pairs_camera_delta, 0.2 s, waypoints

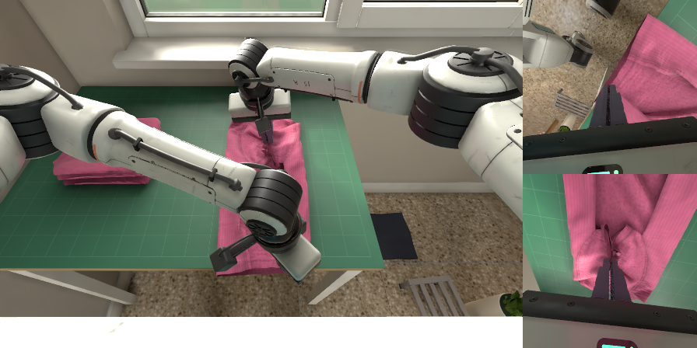R 17 -97 656, 14 35 93, -99 5 13, 4. L 47 179 489, 14 57 81, -64 -57 51, 3. Base. Head 0 55. Camera 1296, 0 -57 -82

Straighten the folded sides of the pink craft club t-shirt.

R: position x=-5 y=+0 z=+1 rotation rx=+0.5 ry=+0.4 rz=-0.3 grip=+1 | L: position x=-2 y=+1 z=+1 rotation rx=+0.0 ry=+0.0 rz=+0.0 grip=-3 | base forward=+0 left=+0 turn_left=+0.0
